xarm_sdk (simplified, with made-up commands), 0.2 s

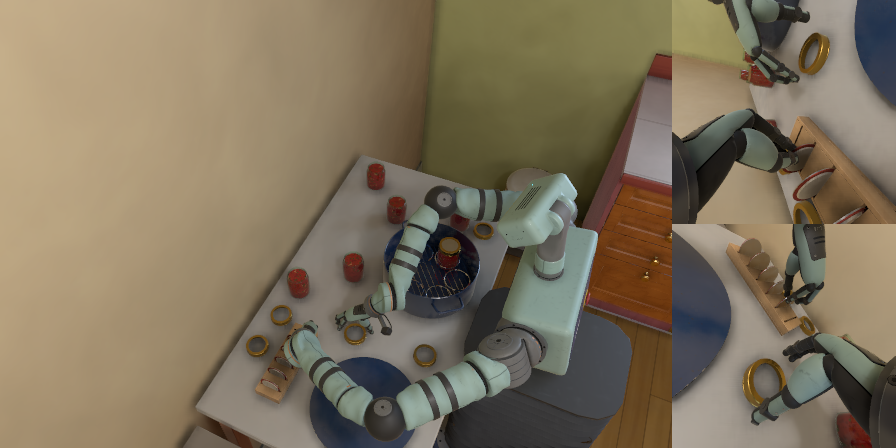R 488 172 878, 0 -1 -100, 97 26 0, 80, tips 13 -7 104, 18 86 105, 3 86 105. L 608 277 900, 48 0 -88, 0 100 0, 0, tips 13 -32 105, 18 -43 106, 3 -44 105. Base. Camera 105 937 2345, 32 -57 -76, -90 -44 -4
right.set_servo_cartesian([487.7, 171.8, 878.0, 179.9, 0.4, 105.1])
right.set_gripper_position(849)
right.move_thumb(12.7, -7.0, 104.3)
right.move_index(18.0, 85.9, 105.3)
right.move_middle(3.1, 86.2, 105.3)
left.set_servo_cartesian([608.1, 276.5, 900.2, 179.9, 28.7, 180.0])
left.set_gripper_position(0)
left.move_thumb(13.0, -31.7, 104.8)
left.move_index(18.0, -43.1, 105.8)
left.move_middle(3.1, -44.3, 104.7)
base.move(0.0, 0.0, 0.0)

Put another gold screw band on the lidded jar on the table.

right.set_servo_cartesian([488.9, 172.9, 865.4, 179.9, 0.4, 105.1])
right.set_gripper_position(758)
right.move_thumb(12.7, 1.0, 106.3)
right.move_index(18.0, 81.9, 106.3)
right.move_middle(3.1, 84.2, 105.3)
left.move_thumb(13.8, -38.7, 102.7)
left.move_index(17.2, -36.5, 103.9)
left.move_middle(3.2, -43.1, 104.1)
base.move(0.0, 0.1, 0.0)
